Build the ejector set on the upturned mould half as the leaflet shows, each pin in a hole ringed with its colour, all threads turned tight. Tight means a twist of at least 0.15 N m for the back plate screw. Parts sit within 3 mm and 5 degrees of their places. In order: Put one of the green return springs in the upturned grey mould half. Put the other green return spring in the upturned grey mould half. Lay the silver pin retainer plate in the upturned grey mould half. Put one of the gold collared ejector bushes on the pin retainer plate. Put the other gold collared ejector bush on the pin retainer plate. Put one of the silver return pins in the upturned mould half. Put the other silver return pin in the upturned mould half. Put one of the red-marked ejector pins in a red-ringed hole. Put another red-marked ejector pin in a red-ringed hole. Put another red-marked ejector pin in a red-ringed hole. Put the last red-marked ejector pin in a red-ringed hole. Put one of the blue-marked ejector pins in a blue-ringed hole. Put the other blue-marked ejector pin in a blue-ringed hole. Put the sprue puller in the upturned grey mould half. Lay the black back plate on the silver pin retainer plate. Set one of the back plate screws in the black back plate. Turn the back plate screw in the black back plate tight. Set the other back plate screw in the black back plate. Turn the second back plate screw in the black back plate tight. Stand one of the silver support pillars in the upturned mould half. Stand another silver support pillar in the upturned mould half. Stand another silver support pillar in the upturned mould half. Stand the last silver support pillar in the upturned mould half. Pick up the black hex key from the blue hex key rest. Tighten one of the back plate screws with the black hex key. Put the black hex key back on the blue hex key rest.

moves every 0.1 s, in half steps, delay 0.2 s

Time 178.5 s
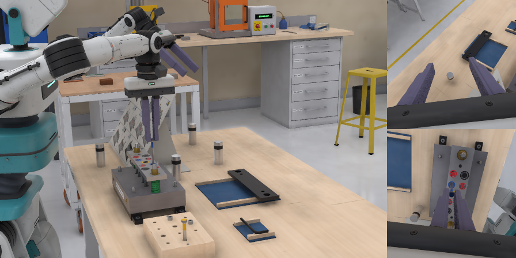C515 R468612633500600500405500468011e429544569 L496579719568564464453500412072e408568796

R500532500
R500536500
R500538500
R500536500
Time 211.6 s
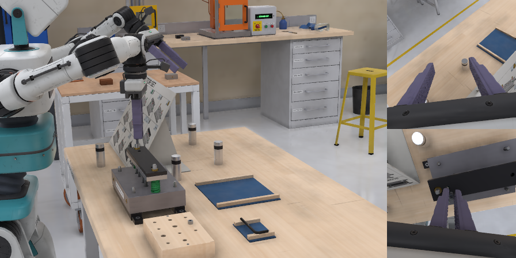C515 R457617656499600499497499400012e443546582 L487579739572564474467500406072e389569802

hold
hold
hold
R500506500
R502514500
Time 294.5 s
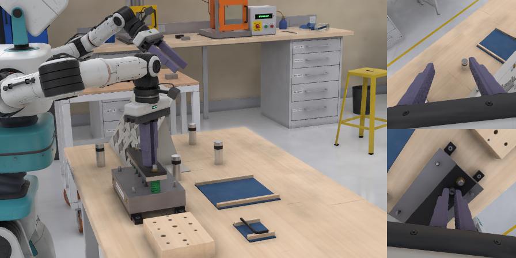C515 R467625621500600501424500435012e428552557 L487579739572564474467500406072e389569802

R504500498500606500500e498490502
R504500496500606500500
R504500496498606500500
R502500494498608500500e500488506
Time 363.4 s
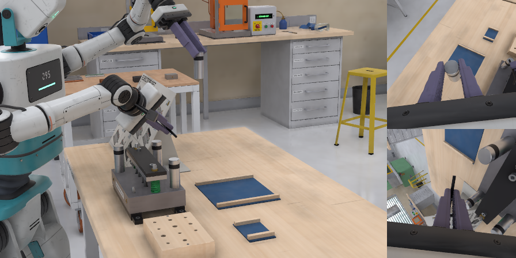C515 R479604638540556573433572482006e394579542 L503560684555574463444500417029e442549768

R479488532492474474500
R477490530494474476500
R477494532494474474500e506504504
R477504532494476474500
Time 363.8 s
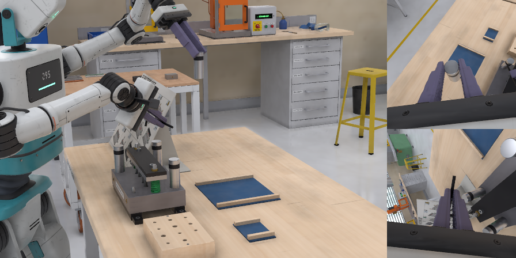C515 R474601646535553577457583463006e396581544 L503560684555574463444500417029e442549768

R480534526494480478500
R484564518496484484500
R490566510498492492500
R496548504500498498500
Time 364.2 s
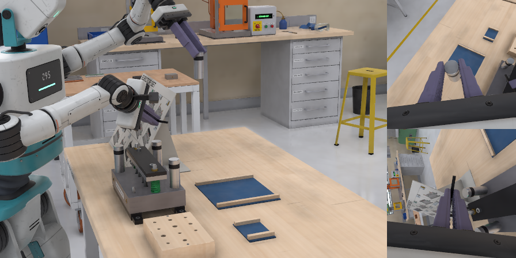C515 R469604652531551580477586454006e397583544 L503560684555574463444500417029e442549768

R500524500
R500508500
R500500500
hold
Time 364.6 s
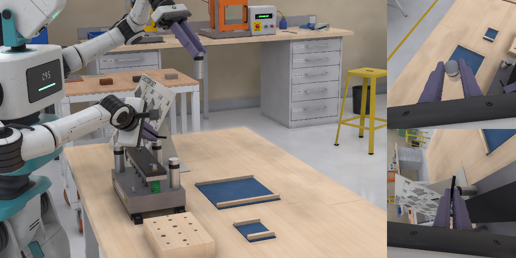C515 R468615653530550581483587453006e396589545 L503560684555574463444500417029e442549768

hold
hold
R500500498504500500500
R500502498506500500500
R502504498508500500500
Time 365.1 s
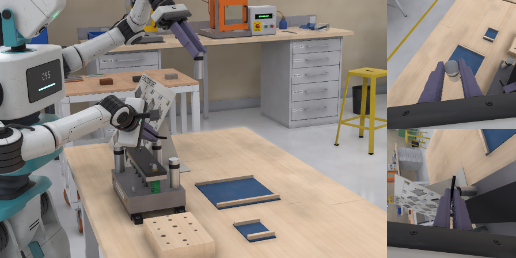C515 R468615653530550581482587453006e396589545 L503560684555574463444500417029e442549768

R502504498508498500500
R500504498508498502500
R500504498508500502500
R500504500508500500500
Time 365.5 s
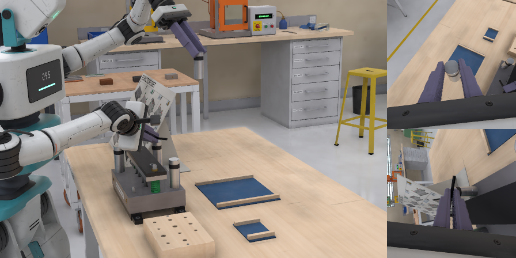C515 R469616653529546584483589458006e394592545 L503560684555574463444500417029e442549768

R500502500508500500500
R500502500
R500504498
R500504498
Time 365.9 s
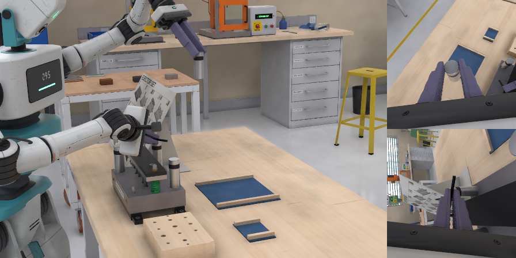C515 R469617653529541587482591463006e393596545 L503560684555574463444500417029e442549768

hold
R500500496
hold
R500502496
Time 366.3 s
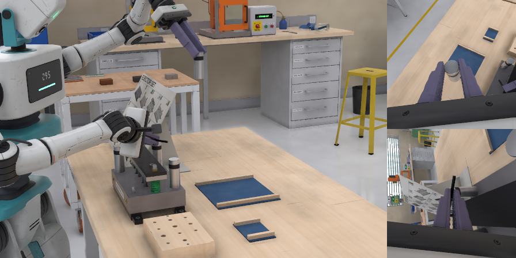C515 R469617653529540587482591464006e393596545 L503560684555574463444500417029e442549768

hold
R500500500492498498500
R500498502486500498500
R500496504484500496500
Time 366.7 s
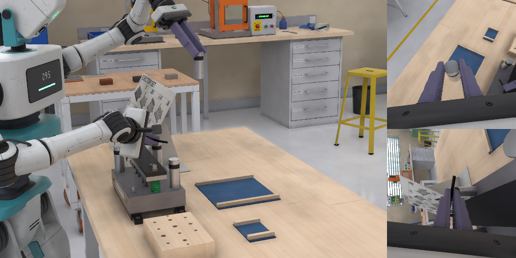C515 R469618652529540587482591464006e392596545 L503560684555574463444500417029e442549768

R500496504486500496500
R500498504490500498500
R500500502494500498500
hold
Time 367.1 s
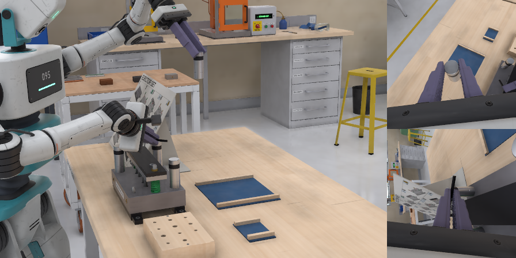C515 R469617653529549582484587454006e395591545 L503560684555574463444500417029e442549768

R500502500504502500500
hold
hold
hold
